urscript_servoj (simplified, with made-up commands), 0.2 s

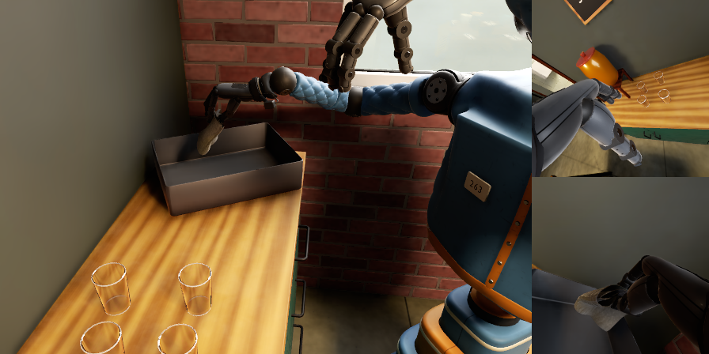R joints 21 66 3 107 24 -63 46, 566 -580 206, 47 -26 -84, 73 -41 54, 2, tips 17 34 125, 24 52 125, 6 52 125, -13 49 122. L joints 124 2 -56 63 66 -115 53, 510 13 497, 0 0 -100, -100 0 0, 96, tips 17 13 122, 29 -106 123, 6 -107 125, -18 -107 121. Torso joints 370. Camera 847 452 656, -34 -79 -52, -92 39 0
right: servoj([0.3689, 1.1590, 0.0455, 1.8671, 0.4194, -1.0994, 0.8094])
right: rq_move(251)
right: set_thumb([0.017, 0.034, 0.125])
right: set_index([0.024, 0.052, 0.125])
right: set_middle([0.006, 0.052, 0.125])
right: set_ring([-0.013, 0.049, 0.122])
left: servoj([2.1719, 0.0312, -0.9821, 1.0990, 1.1549, -2.0140, 0.9334])
left: rq_move(0)
left: set_thumb([0.017, 0.013, 0.122])
left: set_index([0.029, -0.106, 0.123])
left: set_middle([0.006, -0.107, 0.125])
left: set_ring([-0.018, -0.107, 0.121])
set_torso([0.370])

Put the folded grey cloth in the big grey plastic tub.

right: servoj([0.3583, 1.1507, 0.0444, 1.8606, 0.4111, -1.0895, 0.8105])
right: rq_move(255)
right: set_thumb([0.018, 0.052, 0.119])
right: set_index([0.023, 0.042, 0.121])
right: set_middle([0.006, 0.048, 0.123])
right: set_ring([-0.013, 0.047, 0.121])
